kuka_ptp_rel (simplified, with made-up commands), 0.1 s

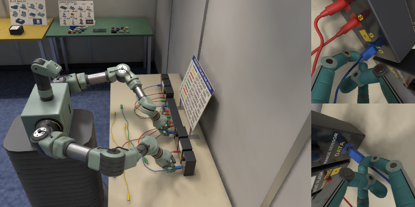R joints 104 37 -124 99 -141 56 67, 654 -225 43, 62 1 -79, -79 0 -62, 12, tips 0 28 101, 8 3 143, -6 3 143. L joints 101 12 -117 83 -131 69 61, 668 45 50, 55 2 -84, 84 -5 55, 24, tips 0 -28 102, 13 -8 146, -14 -8 147. Torso joints 295. Base. Camera 399 -1068 1127, 13 79 -60, 99 -13 4

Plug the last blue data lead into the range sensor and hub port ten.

R: PTP_REL {A1 0.13, A2 -0.01, A3 0.88, A4 -1.94, A5 5.39, A6 -0.81, A7 -3.42}
R: GRIP(0.1)
L: PTP_REL {A1 -0.07, A2 -0.01, A3 -0.02, A4 -0.02, A5 -0.06, A6 -0.04, A7 0.05}
L: GRIP(24.0)
